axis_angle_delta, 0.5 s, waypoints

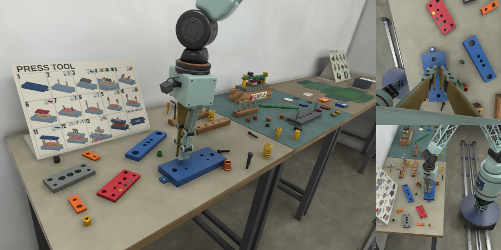R 707 42 919, 1 0 -100, 76 -65 1, 9. Base. Camera 491 623 1292, 31 -85 -42, -92 -38 10

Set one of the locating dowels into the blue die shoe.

position: -0.1 0.0 -2.2; rotation: -0.32 0.95 0.03 0.3; gripper: 0.0
base: 0.0 0.0 0.0
